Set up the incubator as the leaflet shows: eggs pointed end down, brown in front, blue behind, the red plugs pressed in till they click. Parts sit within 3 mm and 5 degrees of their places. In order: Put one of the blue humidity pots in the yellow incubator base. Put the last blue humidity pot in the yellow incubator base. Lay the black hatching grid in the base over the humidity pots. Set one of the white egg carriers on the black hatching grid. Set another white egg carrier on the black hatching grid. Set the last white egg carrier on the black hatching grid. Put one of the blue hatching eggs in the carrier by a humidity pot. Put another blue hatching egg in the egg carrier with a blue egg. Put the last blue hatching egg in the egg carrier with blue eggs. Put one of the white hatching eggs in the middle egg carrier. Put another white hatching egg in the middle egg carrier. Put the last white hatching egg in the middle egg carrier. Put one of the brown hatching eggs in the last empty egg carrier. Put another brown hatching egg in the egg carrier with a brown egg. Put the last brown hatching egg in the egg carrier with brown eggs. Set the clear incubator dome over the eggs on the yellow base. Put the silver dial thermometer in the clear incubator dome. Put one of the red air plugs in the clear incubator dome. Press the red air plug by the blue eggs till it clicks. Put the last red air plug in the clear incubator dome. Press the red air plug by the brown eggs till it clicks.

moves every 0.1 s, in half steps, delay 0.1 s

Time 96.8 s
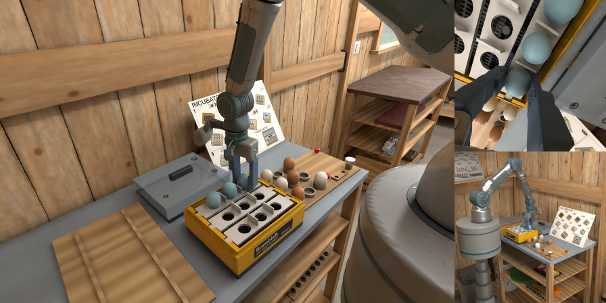C529 R501623417500600501419500559041e532473386

hold
hold
R502500498500500502508
hold
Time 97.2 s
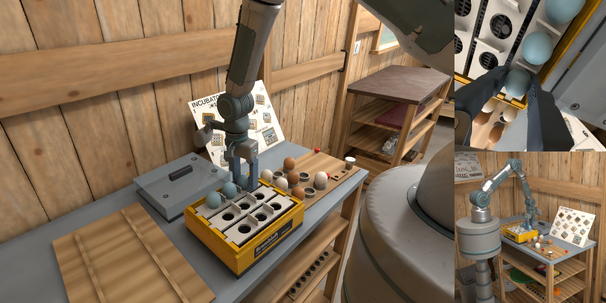C529 R502623417500600501419500559041e532473386

hold
R502500500500500500500
hold
R504496498
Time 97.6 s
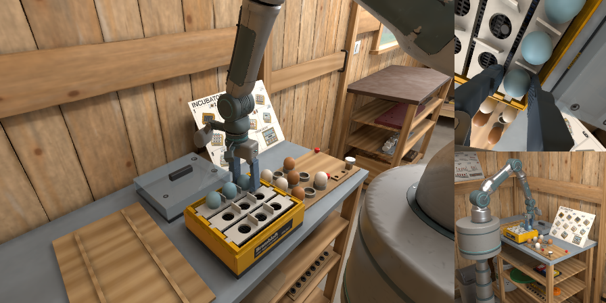C529 R501623417500600501419499559049e532474386

R502496498
hold
R500498500
hold
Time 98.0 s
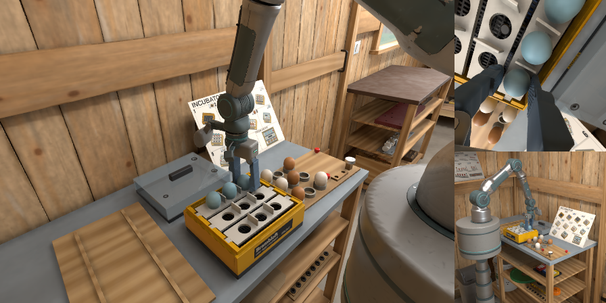C529 R501623417500600501419499559049e532474386

hold
R502496500
hold
R502494500
R502482498
R504464498
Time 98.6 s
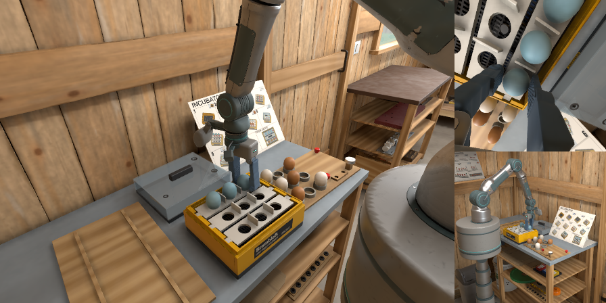C529 R501623417500600501419499559049e532474386

R506442500500498500500
R514430503500496500500
R531440512500486500500
R555462522498476500500
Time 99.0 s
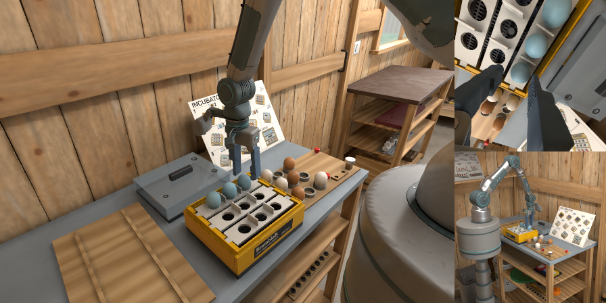C529 R503612418499600501418499557049e536467383

R576496533498468500500
R587520540500464500500
R593538541500460500500
R590544538500460498500
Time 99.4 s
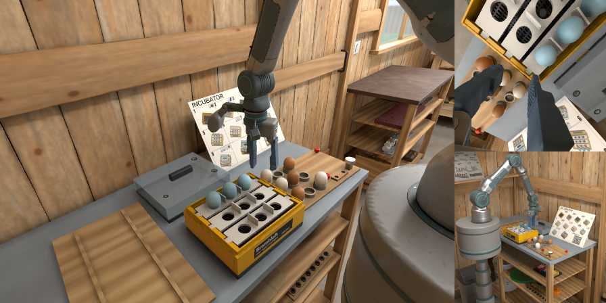C529 R517612425499600500407499537049e544464387

R576552531500468498500
R556554524502476500500
R533546512502486500500
R514532505
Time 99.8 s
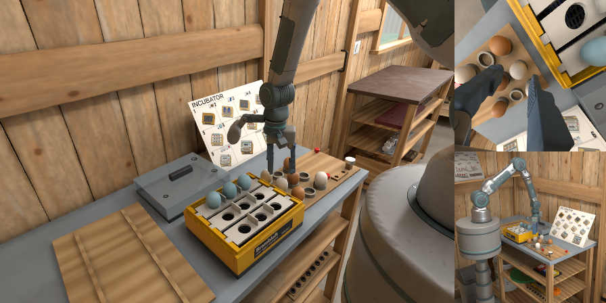C529 R531623431499600500401499517049e550470397

R502514500
R500504498
hold
hold
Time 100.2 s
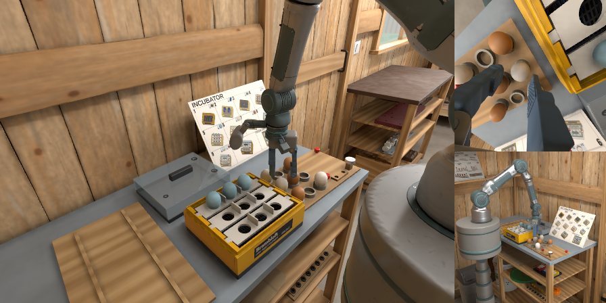C529 R532626431500600501401500516049e550473400

R502498498
R502500498
R502510498
R500522498
R500536498
R500544496
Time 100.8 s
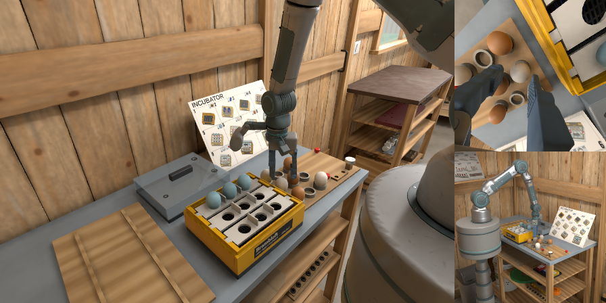C529 R532628431500600501401500516049e549475401

R502540496
R502528498
R504518498
R504512498
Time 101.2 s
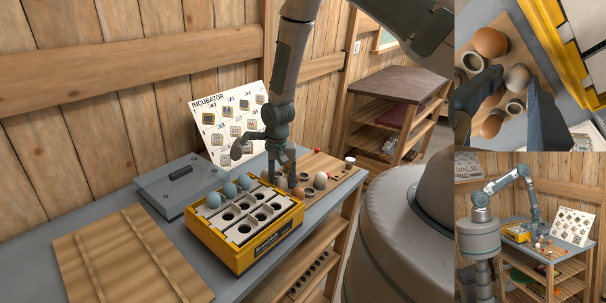C529 R532636431500600501401500516049e547482404

hold
hold
hold
R502498498500500500490
hold
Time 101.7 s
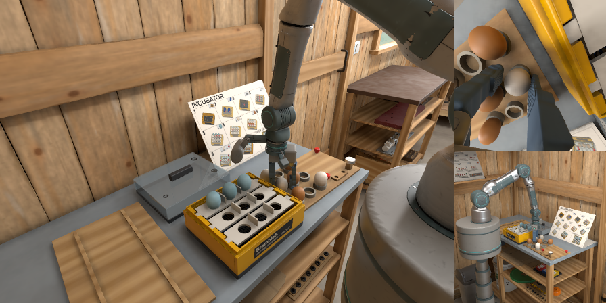C529 R532638431500600501401500516049e547483405

hold
hold
hold
hold
R500496498500500500497
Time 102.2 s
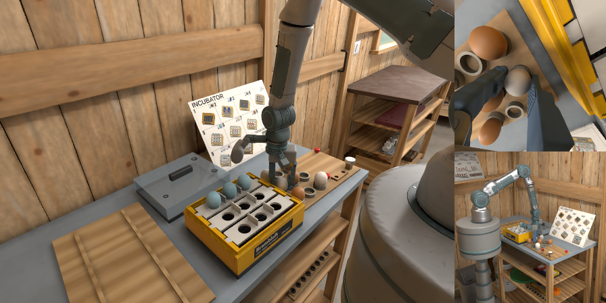C529 R533638431500600501401500516041e547484405

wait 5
R500498498
hold
hold
R500482498
R500462498
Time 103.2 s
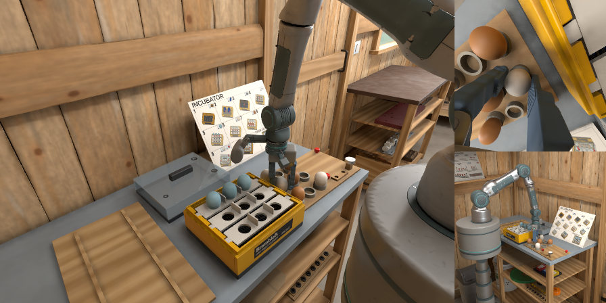C529 R532638431500600501401500516041e547483405

R500434496
R499418492
R485412481500504500500
R470420466498510500500
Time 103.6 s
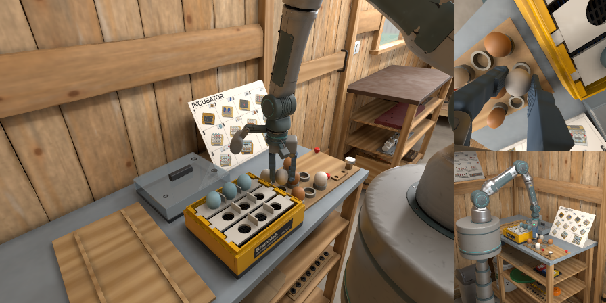C529 R532627431500600501401500516041e549474400

R450436444498516500500
R435452429500520500500
R426464417500524498500
R422470412500526500500
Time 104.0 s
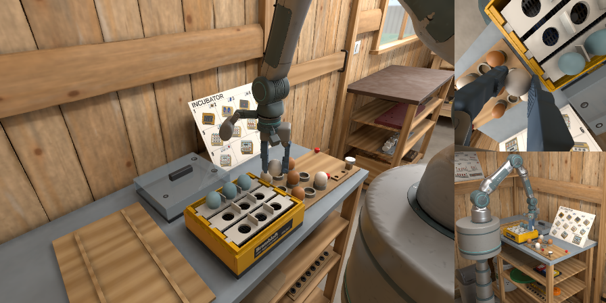C529 R523614421500600501403500525041e546463388

R422474412498526500500
R422474414500524502500
R422474414500524502500
R426478415500524502500
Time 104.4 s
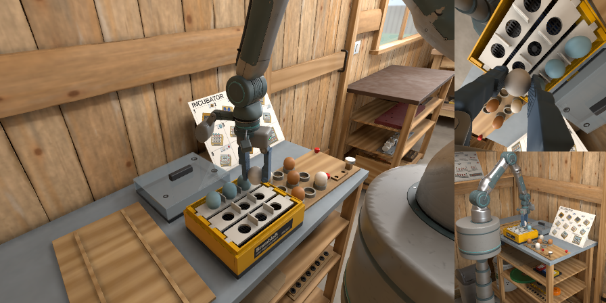C529 R507609404500600501409500542041e537459375

R431496423498522502500
R442516436498518502500
R461542457498514500500
R480556475
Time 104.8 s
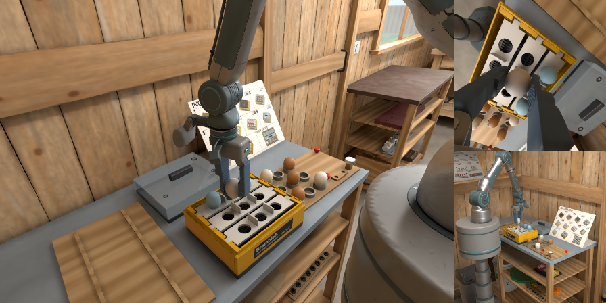C529 R492608389500600501417500555041e529459365

R493552489500504502500
R500534496
R502514498500500502500
hold
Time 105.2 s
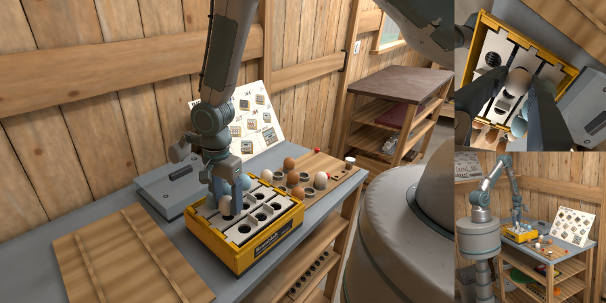C529 R489618385500600500419500559041e522467366

hold
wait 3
R504498500
hold
hold
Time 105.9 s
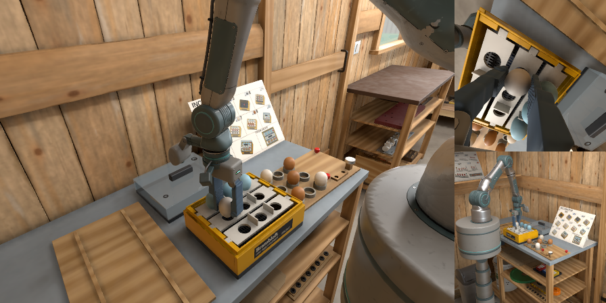C529 R489619385500600500419500558041e522467366

hold
R502504498
R504512498
R504518500
R502516500
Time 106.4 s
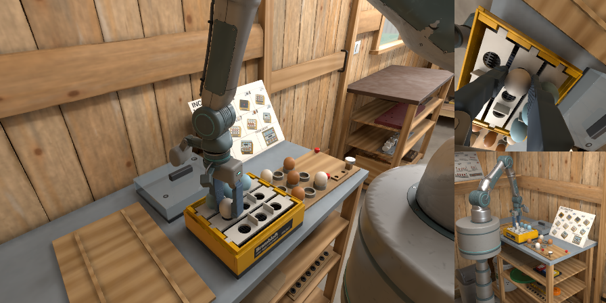C529 R489621385500600500419500558041e521468367

hold
R502502498
hold
hold
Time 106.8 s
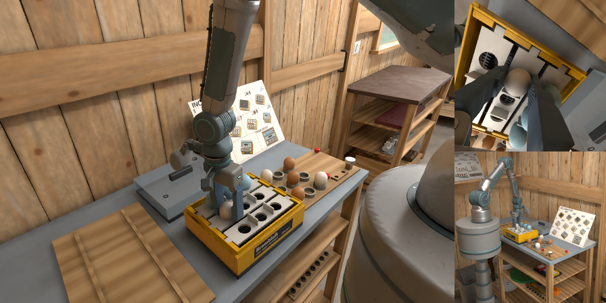C529 R489623386500600500419500558041e520470368

R502498498502500500508
hold
hold
hold
R502498500
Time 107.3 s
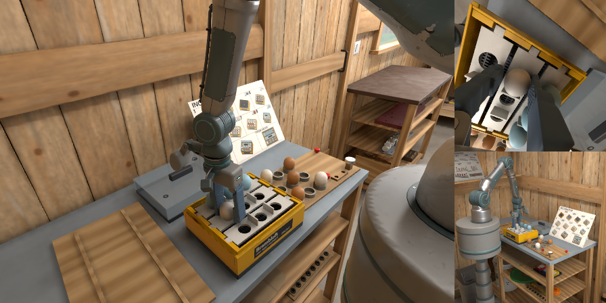C529 R489623385500600501419499558049e520470367

hold
R500498502
hold
R502496500
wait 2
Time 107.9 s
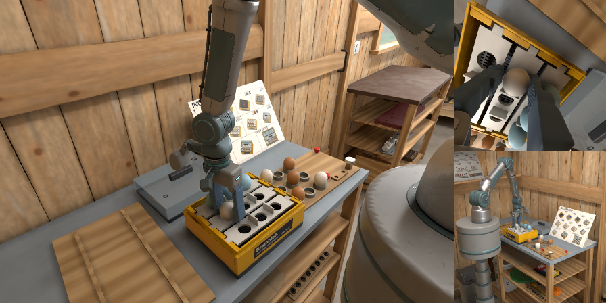C529 R489623386500600501419499558049e519470367

R502482498
R504464500
R507442509
R517434521
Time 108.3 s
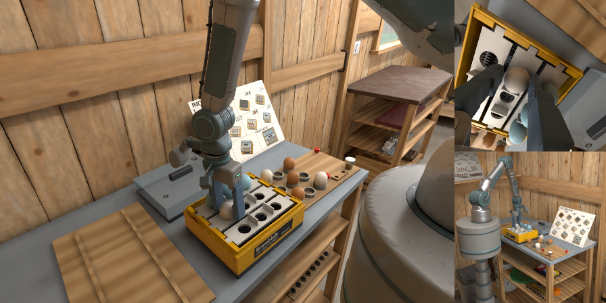C529 R489620386500600501419499558049e521468367

R527442546498500500500
R539458569
R550480588
R553494596500502500500
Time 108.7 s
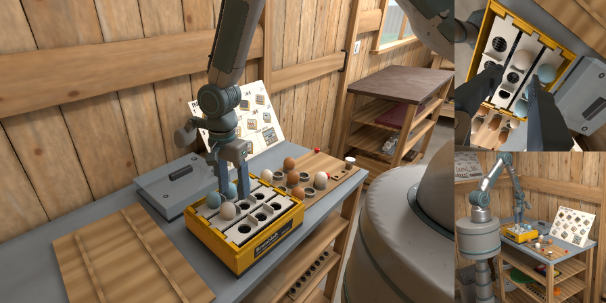C529 R493609394500600500419500558049e530461369

R557504600
R557504602
R557504600
R557504600502502498500
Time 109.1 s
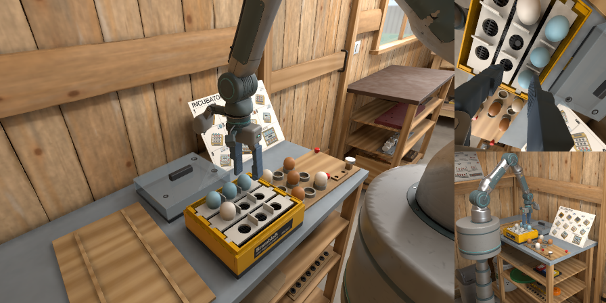C529 R504609414500600500419500559049e538462380

R557504602
R555508600
R550522590
R543540575
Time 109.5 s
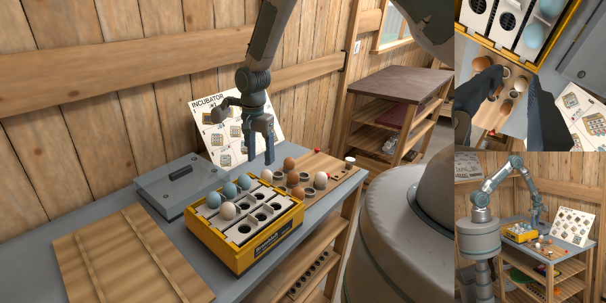C529 R515611435500600500420500560049e545467391

R531556550502502500500
R518562529
R507552511
R502534502
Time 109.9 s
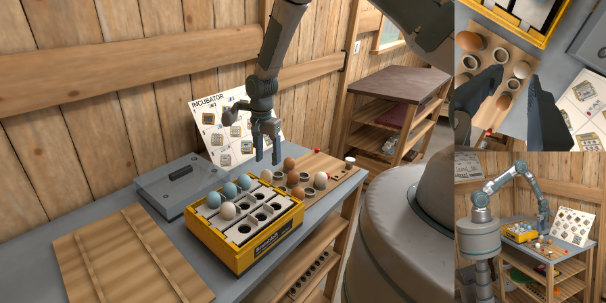C529 R522621446500600500420500560049e548477401

R500514498
hold
hold
hold
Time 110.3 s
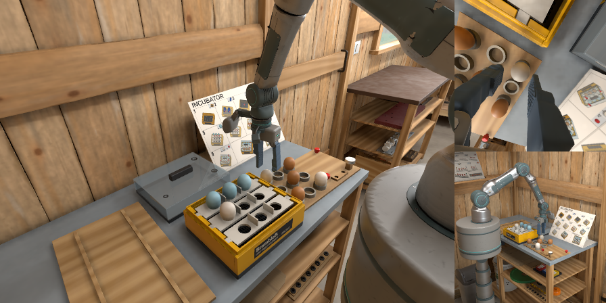C529 R522626447500600500420500560049e547480403

R500510498
R500522498
R500538498
R500544500
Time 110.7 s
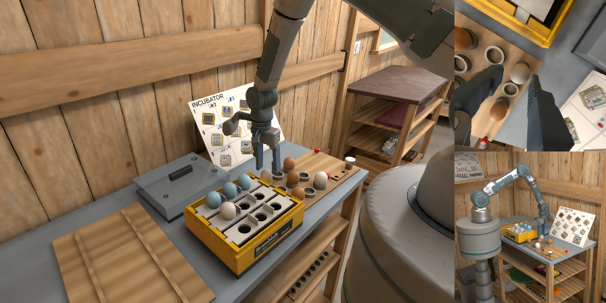C529 R522629447500600500420500560049e546482404

R502540498
R502528498
R504516496
R504512496
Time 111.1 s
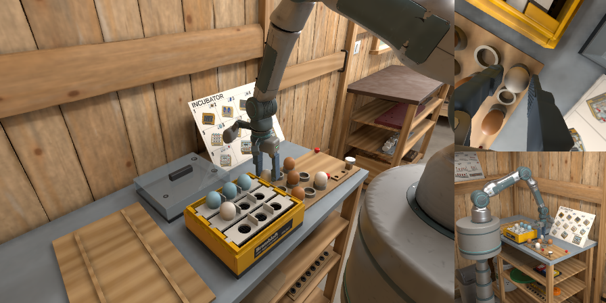C529 R522637447500600500420500560049e545488406

hold
hold
hold
R502498498500500502490
hold
